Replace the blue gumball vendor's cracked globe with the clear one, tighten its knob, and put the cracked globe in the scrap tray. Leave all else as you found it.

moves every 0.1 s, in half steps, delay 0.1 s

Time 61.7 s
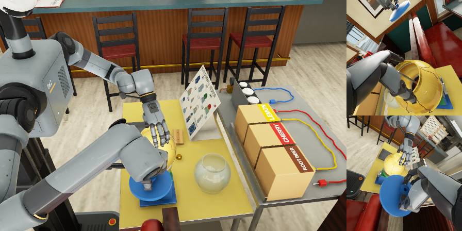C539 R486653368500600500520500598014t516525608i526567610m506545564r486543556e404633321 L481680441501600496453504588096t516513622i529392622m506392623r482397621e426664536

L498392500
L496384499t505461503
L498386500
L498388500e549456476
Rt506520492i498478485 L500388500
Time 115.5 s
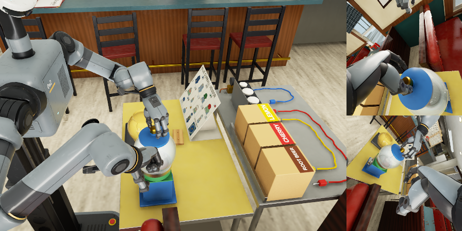C539 R486652368533594492520501598027t517516607i527576609m506544575r487540567e390639321 L484669436500600499438501579050t515490624i526424624m506423625r487460566e434660529

Lt499490499
L506500501t500490499
L510500503500498500500t500489499
L513498506500496500500t500489499
L517498506500496500500t500488499
L520498505500496500500t500487499
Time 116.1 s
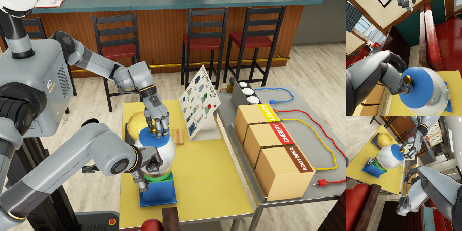C539 R485652368533594492520501598027t517516607i527576609m506544575r487540567e390639321 L484669438500600499437500578048t516488624i526424624m506423625r487460566e434660529

L518498500500496500500t500486499
L517498496500496498500t501486499
L515498494500496498500t503487499
L511498491500496500500
L509498489500496500500t505491499
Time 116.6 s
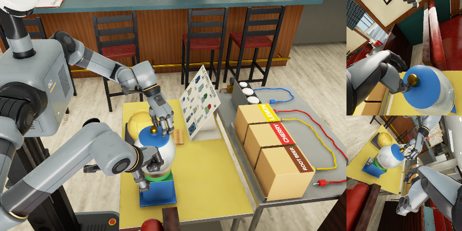C539 R486652368533594492520501598027t517516607i527576609m506544575r487540567e390639321 L489669439500600500434501575041t513481623i526424624m506423625r487460566e435660529

L508498487500496500500t505494499
L506498487500496500500t505498499
L504500486500496500500t505501500
L502500486500496500500t504503501
L500500488500496500500t504505501
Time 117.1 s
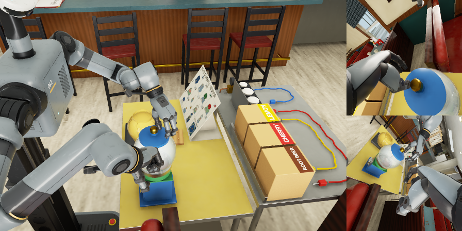C539 R486652368533594492521501598027t517516607i527576609m506544575r487540567e390639321 L491669436500600500432500573035t517475622i526424624m506423625r487460566e437659526

L498500488500496500500t503506501
L496500487500494500500t503506501
L492502487t503507501
L489502489500496500500t502507501
L487502490500496502500t502508501
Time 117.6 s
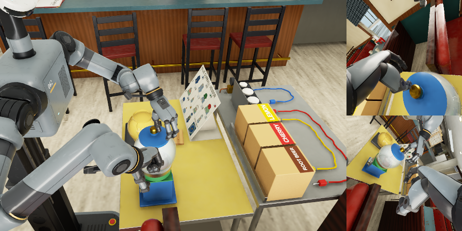C539 R486653368533594492521501598027t517516607i527576609m506544575r487540567e390639321 L492669433501600500429501570038t518478623i526424624m506423625r487460566e438659524

L487502494500496500500t501509501
L484502496500496500500t501510501
L484502500500494500500t500510500
L484502502t500511500
L483502504500496500500t499511500
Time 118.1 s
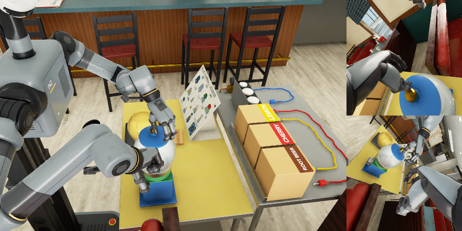C539 R486653367533594492521501598027t517516607i527576609m506544575r487540567e390639321 L490669431500600500427500568039t519479623i526424624m506423625r487460566e438660522

L485502508500496500500t498512501
L486502512500496500500t496511501
L490502515500496500500t495510500
L492502517502496500500t494508500
L494502517502496502500t494506499
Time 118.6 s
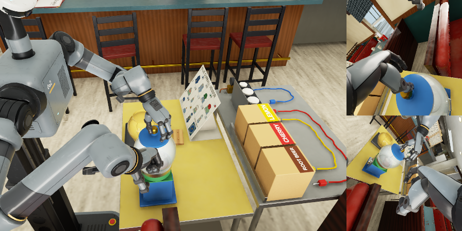C539 R486653367533594492521501598027t517516607i527576609m506544575r487540567e390639321 L486669431501600499424501565046t521486624i526424624m506423625r487460566e436661523

L496502518500496500500t493504499
L497502520500496500500t493502499
L501502520t493500500
L504500519500498500500t495497500
L506500517500496500500t497494500
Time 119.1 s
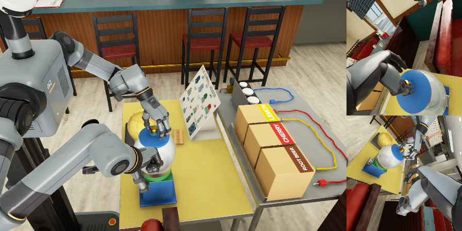C539 R486652368533594492520501598027t517516607i527576609m506544575r487540567e390639321 L484669435500600499421500562052t516492623i526424624m506423625r487460566e434662525

L508500513500496500500t499493500
L509500511500496500500t500492500
L511500509502496500500t500491500
L513500510502496500500t501490500
L515500508500496500500t501489499
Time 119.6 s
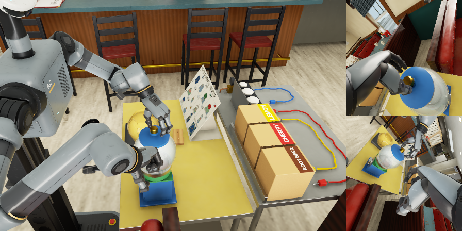C539 R486652368533594492520501598027t517516607i527576609m506544575r487540567e390639321 L485669438500600500419500559050t514490624i526424624m506423625r487460566e433662527

L515500506500496500500t502489499
L518500502500496500500t502488499
L518500498500496498500t502488499
L517500496500496498500t503487499
L515500492500496500500
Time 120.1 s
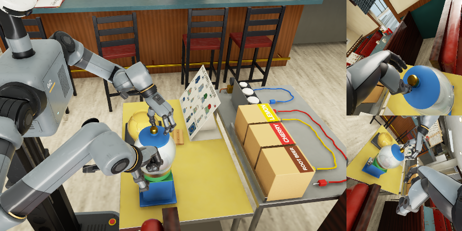C539 R486652368533594492520501598027t517516607i527576609m506544575r487540567e390639321 L488669440500600500417500556047t514487623i526424624m506423625r487460566e434662527

L511498489498496500500t505490499
L508498487498496500500t505493499
L506500487500496500500t505498500
L504500488500496500500t504501501
L503500490500496500500t503504501
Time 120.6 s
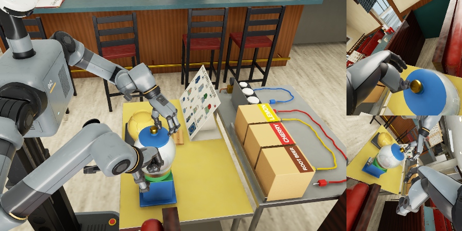C539 R486652368533594492521501598027t517516607i527576609m506544575r487540567e390639321 L492669439500600499415501553034t516474622i526424624m506423625r487460566e436661524

L502500488500496500500t502506501
L498500488500496500500t501507501
L495500489500496500500t501507501
L493502489500496500500t501508501
L491502489500494500500t501509501
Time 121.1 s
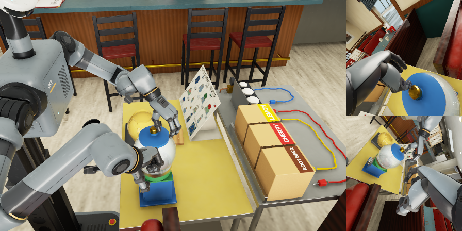C539 R486653368533594492521501598027t517516607i527576609m506544575r487540567e390639321 L493669435500600500413500550037t518478623i526424624m506423625r487460566e437661522

L489500491t500509501
L487500494500496500500t500510500
L484502496500496500500t500510500
L484502498500496500500t500511500
L482502502500496500500t500512501
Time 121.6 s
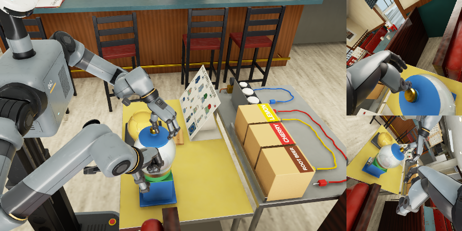C539 R486653367533594492521501598027t517516607i527576609m506544575r487540567e390639321 L492669433500600500411500547039t518479623i526424624m506423625r487460566e437661520

L483502504500496500500t499512501
Lt498513501
Lt497514500
Lt496514500
Lt495514500
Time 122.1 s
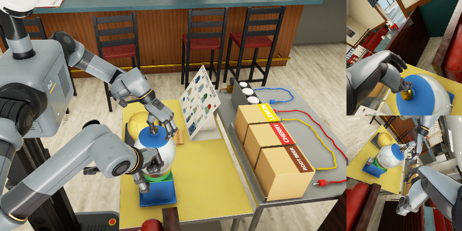C539 R486653367533594492521501598027t517516607i527576609m506544575r487540567e390639321 L489669432500600499410501544040t520481624i526424624m506423625r487460566e437662519

Lt495515500
L493502511t495515500
L488502513502498500500t494515500
L486502516502496500500t494515499
L484502518500496500500t493516499
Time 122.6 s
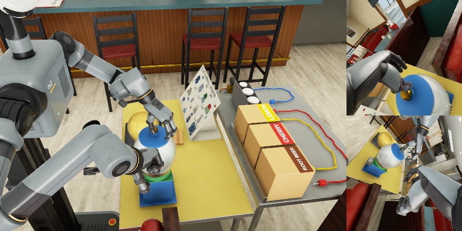C539 R486653367533594492521501598027t517516607i527576609m506544575r487540567e390639321 L489669432500600499410501544041t519481624i526424624m506423625r487460566e437662519

L487502521500496500500
L491502521500496500500t493511499
L497500520t495502500
L498500516500498500500t499495501
L496500512502496500500t504489501
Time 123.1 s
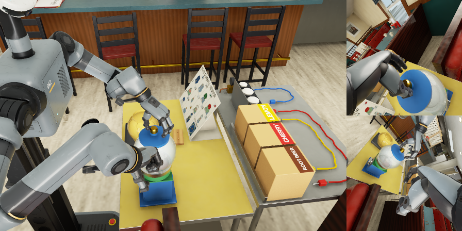C539 R486652368533594492520501598027t517516607i527576609m506544575r487540567e390639321 L486669436501600499408501540057t512497623i526424624m506423625r487460566e435664521

L491500511t505489500
L484500512500498500500t504490500
L480500514t503492500
L484500512500498502500
L493500507t500499500
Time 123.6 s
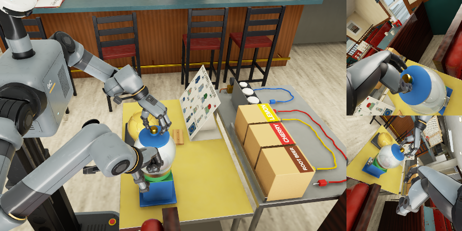C539 R486652368533594492520501598027t517516607i527576609m506544575r487540567e390639321 L483669440501600500407501538044t517484624i526424624m506423625r487460566e432665524

Lt500501500
hold
hold
hold
L498504500t500496500i500503501m500504500
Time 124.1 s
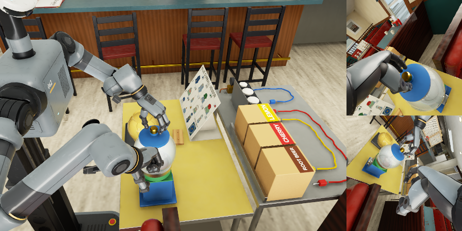C539 R486653368533594492521501598027t517516607i527576609m506544575r487540567e390639321 L482669440500600500407500537043t517483624i526424624m506423625r487460566e432665524

L496506498t500491500i499508501m500510500
Lt500488500i499512500m500513500
L498502498t500489500i499513500m500512500
Lt500491500i499507500m500506500
Lt500494498i500503499m500504498
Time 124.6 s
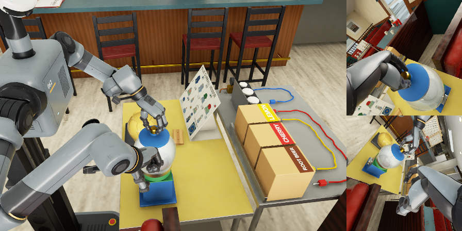C539 R486652368533594492521501598027t517516607i527576609m506544575r487540567e390639321 L482670440500600500407500537023t517474624i525434625m506434626r487460566e431665524

Lt502480493i499509496m500510495r500500498
Lt503469487i499516494m500516492r500500497
Lt504467486i499517494m500518492
Lt504466485i499518493m500518491r500500497
Lr500500497
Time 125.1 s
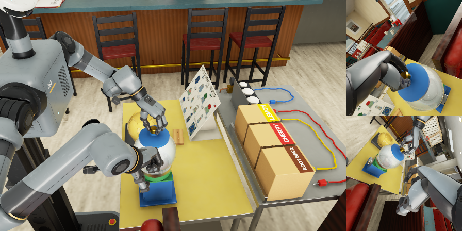C539 R486652368533594492521501598027t517516607i527576609m506544575r487540567e390639321 L481670440500600500407500537019t517472623i525436625m506435625r487460563e431666524

Lm500519491
Lt502473489i499514495m500515493r500500497
Lt502473490
Lt503470488i499515495m500517493r500499497
Lt504466486i499517494m500518492
L500500502500504500500
